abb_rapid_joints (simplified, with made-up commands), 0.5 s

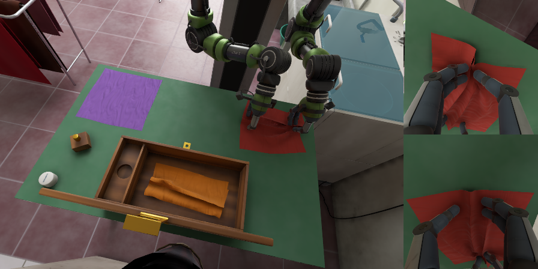R joints -52 3 113 -31 -89 -134, 385 79 17, 0 0 -100, -100 1 0, 40, tips 0 -29 145, 12 27 146, -12 27 147. L joints 1 -23 136 -12 -75 -164, 366 248 16, 0 0 -100, 95 32 0, 9, tips 0 14 145, 12 -13 146, -12 -13 146. Torso joints 557. Base. Camera 833 -68 651, -48 -3 -88, -20 98 8
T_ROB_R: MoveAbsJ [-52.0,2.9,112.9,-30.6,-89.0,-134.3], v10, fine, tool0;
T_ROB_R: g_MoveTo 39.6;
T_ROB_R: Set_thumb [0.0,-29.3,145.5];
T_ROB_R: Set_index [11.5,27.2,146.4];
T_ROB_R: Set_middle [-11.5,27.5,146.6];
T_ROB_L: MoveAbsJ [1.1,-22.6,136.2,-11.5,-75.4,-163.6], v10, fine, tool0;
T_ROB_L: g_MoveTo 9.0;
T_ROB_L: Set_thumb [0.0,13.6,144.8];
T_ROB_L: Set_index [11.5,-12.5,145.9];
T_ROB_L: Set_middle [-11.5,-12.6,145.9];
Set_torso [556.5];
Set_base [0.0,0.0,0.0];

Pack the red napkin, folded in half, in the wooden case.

T_ROB_R: MoveAbsJ [-51.9,2.9,112.5,-30.3,-88.8,-134.2], v10, fine, tool0;
T_ROB_R: g_MoveTo 7.1;
T_ROB_R: Set_thumb [0.0,-9.9,140.5];
T_ROB_R: Set_index [11.5,12.9,143.4];
T_ROB_R: Set_middle [-11.5,12.9,143.5];
T_ROB_L: MoveAbsJ [1.1,-22.6,136.0,-11.5,-75.3,-163.6], v10, fine, tool0;
T_ROB_L: g_MoveTo 11.1;
T_ROB_L: Set_thumb [0.0,14.7,145.3];
T_ROB_L: Set_index [11.5,-13.3,145.6];
T_ROB_L: Set_middle [-11.5,-14.3,146.7];
Set_base [0.1,0.0,0.0];
